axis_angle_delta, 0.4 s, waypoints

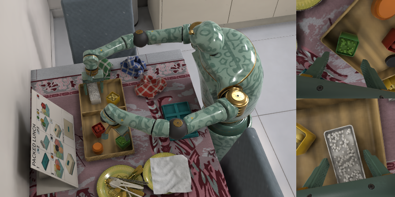R 739 -195 41, 9 28 -96, 100 -4 9, 76. L 657 157 111, -18 -10 -98, 48 -88 0, 70. Base. Camera 768 1131 1629, -15 -60 -79, -97 26 -1

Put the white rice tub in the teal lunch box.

right position: 0.0 0.0 0.0; rotation: -0.67 0.37 0.64 0.7; gripper: 7.0
left position: 0.0 0.0 -0.1; rotation: -0.10 -0.73 -0.68 0.5
base: 0.0 0.0 0.0
